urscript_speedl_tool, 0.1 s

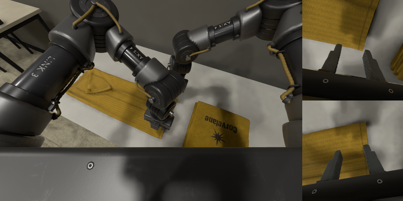R 112 536 351, 0 100 0, 91 0 -41, 43. L 30 536 172, 0 100 0, 91 0 -41, 43. Base. Head 0 60. Camera 632, 0 87 50, 100 0 0

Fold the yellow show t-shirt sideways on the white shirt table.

speedl(in_tool([0.006, 0.028, 0.138, 0.00, 0.00, 0.00]), a=5) # right
rq_move(156) # right
speedl(in_tool([0.001, 0.014, 0.135, 0.00, 0.00, 0.00]), a=5) # left
rq_move(155) # left
set_base([0.000, 0.000, 0.00])
set_head([0.00, 0.00])
